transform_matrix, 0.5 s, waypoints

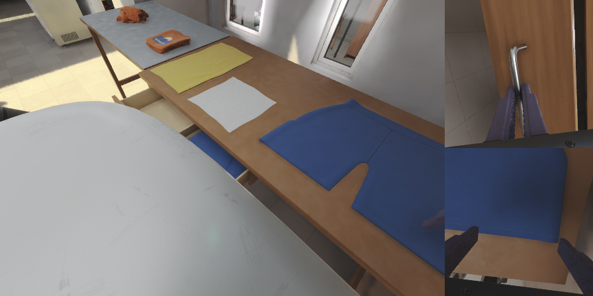R 567 -226 235, 0 0 -100, 0 -100 0, 128. L 202 623 40, 86 0 -50, 50 1 86, 11. Base. Head 49 52. Camera 120 57 685, 41 47 -78, 75 -66 0
right matrix: 1.000 0.000 0.000 0.567 0.000 -1.000 0.000 -0.226 0.000 0.000 -1.000 0.235; gripper: 0.128
left matrix: 0.000 0.502 0.865 0.202 1.000 0.009 -0.005 0.623 -0.010 0.865 -0.502 0.040; gripper: 0.011
base: 0.000 0.000 0.000
head: 0.848 0.899

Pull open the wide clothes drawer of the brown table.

right matrix: 1.000 0.000 0.000 0.566 0.000 -1.000 0.000 -0.226 0.000 0.000 -1.000 0.236
left matrix: 0.006 0.506 0.863 0.167 1.000 0.000 -0.007 0.626 -0.004 0.863 -0.506 0.040; gripper: 0.000
